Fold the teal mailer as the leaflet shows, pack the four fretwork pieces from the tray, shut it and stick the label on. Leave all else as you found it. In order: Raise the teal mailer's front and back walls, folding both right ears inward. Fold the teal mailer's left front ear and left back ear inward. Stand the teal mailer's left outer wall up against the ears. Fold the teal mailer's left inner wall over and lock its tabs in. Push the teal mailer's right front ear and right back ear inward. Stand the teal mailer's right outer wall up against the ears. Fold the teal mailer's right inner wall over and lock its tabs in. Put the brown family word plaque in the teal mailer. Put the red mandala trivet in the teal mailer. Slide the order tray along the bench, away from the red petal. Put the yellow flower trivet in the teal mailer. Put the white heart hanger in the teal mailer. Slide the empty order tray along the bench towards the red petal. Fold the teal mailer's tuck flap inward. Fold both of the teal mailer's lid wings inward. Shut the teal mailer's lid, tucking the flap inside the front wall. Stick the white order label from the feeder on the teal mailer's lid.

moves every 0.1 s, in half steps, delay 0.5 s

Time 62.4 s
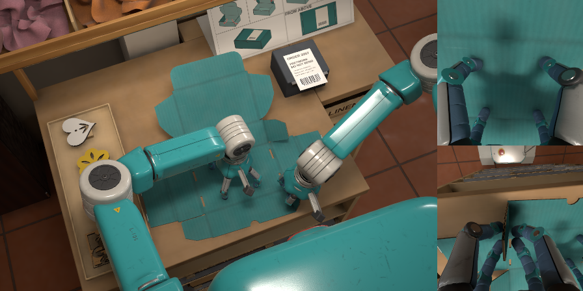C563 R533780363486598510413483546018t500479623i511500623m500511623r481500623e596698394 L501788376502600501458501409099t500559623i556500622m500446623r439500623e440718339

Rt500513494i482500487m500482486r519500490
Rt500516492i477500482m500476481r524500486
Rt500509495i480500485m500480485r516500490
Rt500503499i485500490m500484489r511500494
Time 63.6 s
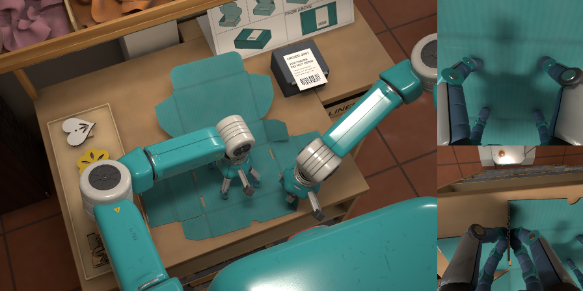C563 R533780363487599507413485546004t500488620i506500622m500506623r489500621e597698395 L501788376501600501458501409099t500559623i556500622m500446623r439500623e440718339

R486500540479500495500m500478483
R488506540479500495500
R488512540479500493500r517501489
R489518537481500493500t500505498r517501489
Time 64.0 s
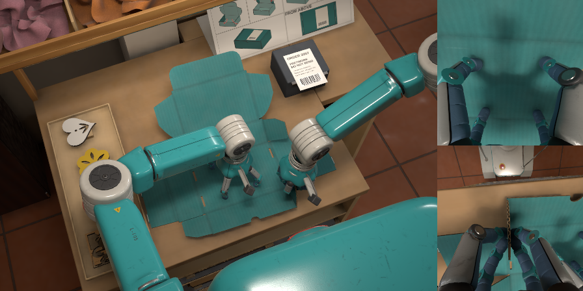C563 R532778368491599492412496547003t500489619i506500622m500506623r489500621e600698395 L501788377501600501459501409099t500559623i556500622m500446623r439500623e440718339

R491522533481500493500t500504498r517501489
R492526529481500493500
R493530525483502494500m500477483r516501489
R497522516489502496500
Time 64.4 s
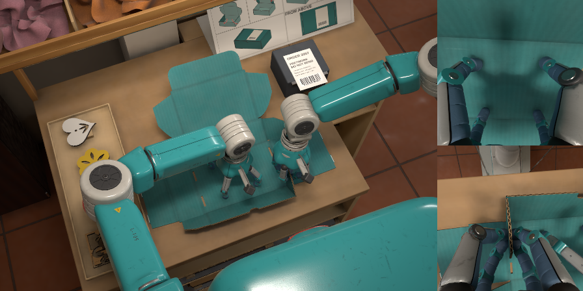C563 R530779374497597475412509547002t500490618i506500622m500506623r490500620e599703395 L501788377501600501460501408100t500558623i556500622m500445623r439500623e440718339

R499512508496500499500t500503499i478500484r517501489
Rr517501488
Rr516502489
R501506504504500501500t500502499i481501487m499481486r513501491
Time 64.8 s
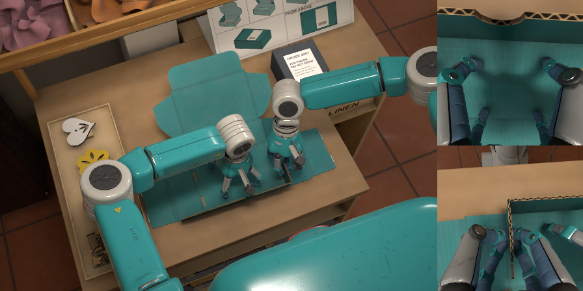C563 R528783379501592461413520545002t500491618i506500622m500506623r490500620e596710394 L501788377501600501460501409100t500558623i556500622m500445623r439500623e440718339

R503496499509500503500t500501500i492500496m500492496r505501497
R505486493518500504500t500499500i501500500m500501500r499500500
R506480487523500506500t500498500i502500500m500502500r498500500e515456505
R505478485523500508500t500497500i502500499m500503499r496500500
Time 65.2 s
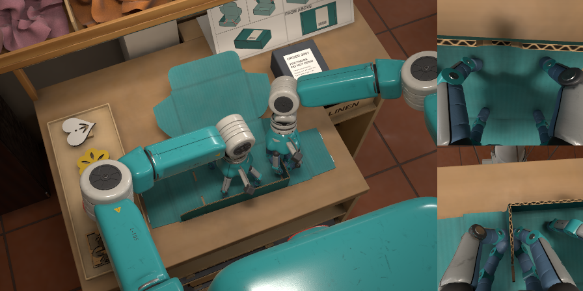C563 R528784379502591458413522544002t500491618i506500622m500506623r490500620e595712394 L501788377502600501460501409100t500558623i556500622m500445623r439500623e440718339

R503476491519500507500t500497500i503500499m500503499r495500500
R500472500518502504500t500485503i517500500m500519500r486500502
R493464519514500503500t500479504i519500501m500519501r484500502
R491460533508502503500t500481503r488500502
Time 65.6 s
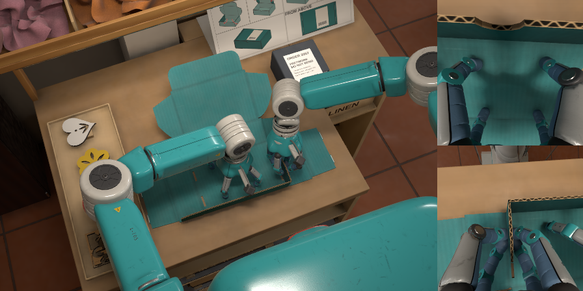C563 R529782378499595469412514546006t500489619i508500623m500508623r489500621e598706395 L501788377502600501460501409100t500558623i556500622m500445623r439500623e440718339

R504472531501520504500t500487501r495500501
R524488521497540508500t500495501i504500500
R535496514494550511500t500502500r499500500
R534496512494552511500t500507500
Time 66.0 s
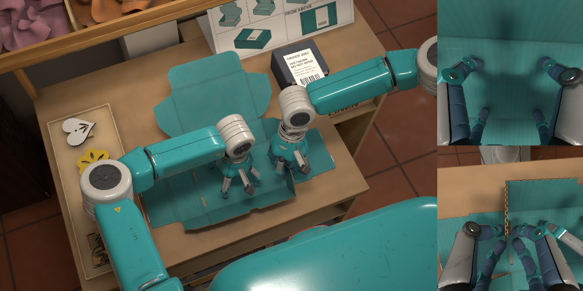C563 R529776378495598481412504547033t500474622i520500623m500521623r477500622e599699395 L501788377502600501460501409100t500558623i556500622m500445623r439500623e440718339

R532496511495550509500t500508500e559488495
R534498512495550509500
R534496512494552511500
R532496511494550511500
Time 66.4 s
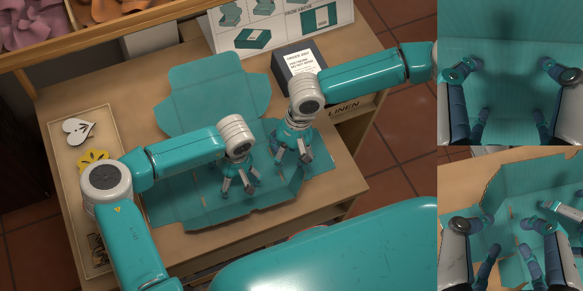C563 R532772384485597483426500568051t500463623i528500623m500528623r472500623e609697395 L501788377502600501460501409100t500558623i556500622m500445623r439500623e440718339

R521498507495532507500
hold
hold
hold
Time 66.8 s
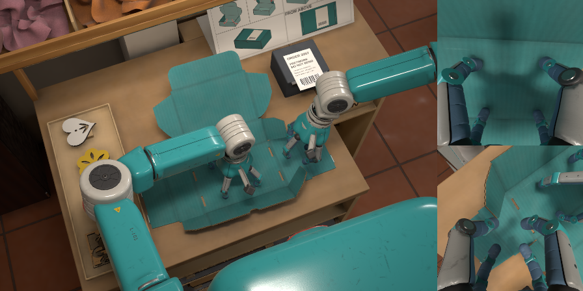C563 R539771386471595487458499591044t500471623i529500623m500528623r471500623e622695394 L501788377501600501460501409100t500558623i556500622m500445623r439500623e440718339

Rt500481500i495500500m500511500r507500501
Rt500475501m500516502r510500499
Rt500475499m500516501r515500494
Rt500475496m500516500r515500494
